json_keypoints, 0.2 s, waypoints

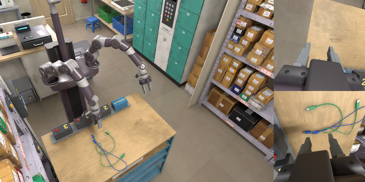R 541 -74 167, 24 -8 -97, 97 7 24, 50. L 560 417 257, 49 -4 -87, -6 -100 1, 50. Base. Camera 1327 -432 1358, -52 49 -70, 65 76 5
{"right": {"points": [512.6, -64.6, 283.0, 507.6, -76.5, 158.7, 575.3, -71.7, 175.1]}, "left": {"points": [500.8, 421.8, 361.1, 557.5, 382.3, 257.0, 561.8, 451.9, 256.3]}, "base": [0.0, 0.0, 0.000]}

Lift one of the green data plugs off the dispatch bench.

{"right": {"points": [523.8, -46.9, 269.3, 516.9, -65.5, 145.9, 581.2, -41.6, 158.4]}, "left": {"points": [500.9, 422.0, 360.8, 557.6, 382.5, 256.7, 561.8, 452.1, 256.0]}, "base": [0.1, 0.0, 0.000]}
